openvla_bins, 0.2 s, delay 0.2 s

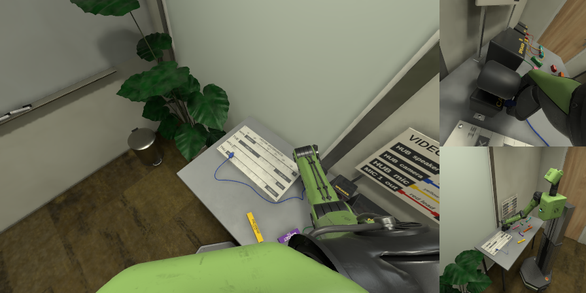R 401 184 845, 2 43 90, 61 71 -35, 11, tips 14 33 124, 24 58 125, 6 60 125, -10 43 56. Base. Head -9 57. Camera 845, 0 -54 -84

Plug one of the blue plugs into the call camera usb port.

129 127 128 129 130 130 0 129 133 124 127 125 126 128 125 126 128 128 128 128 128 128 128 128
